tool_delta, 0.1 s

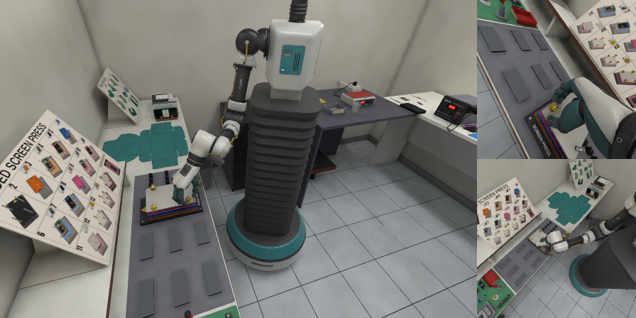R -171 626 586, 0 100 0, -66 0 -75, 33, tips 15 22 124, 24 70 125, 6 70 125, -10 41 61, -22 40 55. Base. Camera 702, 2 60 80, 100 -3 0

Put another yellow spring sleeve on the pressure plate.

R500501499500500500501t501500500i499499500m500499500r500500503l500500503
